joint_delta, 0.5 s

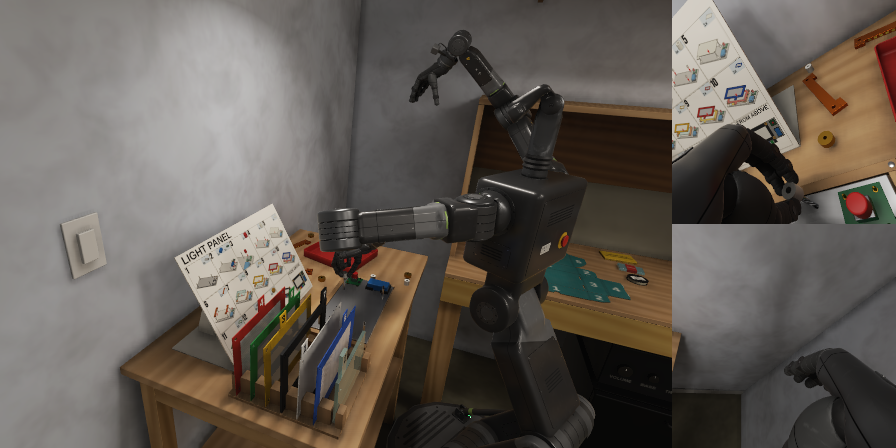R joints 130 20 -75 53 -97 104 -147, 519 -160 574, 0 0 -100, 100 0 0, 96, tips 15 -12 123, 21 106 124, 4 106 125, -13 107 122, -28 104 102. L joints 85 67 -109 139 33 -98 122, 352 319 67, 8 6 -99, -70 -71 -10, 9, tips 14 -32 124, 23 -57 125, 6 -55 125, -11 -43 55, -22 -42 50. Torso joints 358. Base. Camera -434 1021 656, 71 -59 -37, -62 -78 6

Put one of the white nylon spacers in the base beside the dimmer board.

L480494492489478509511491t502490498i498508497m500501499r500500500l500500500 B500500500
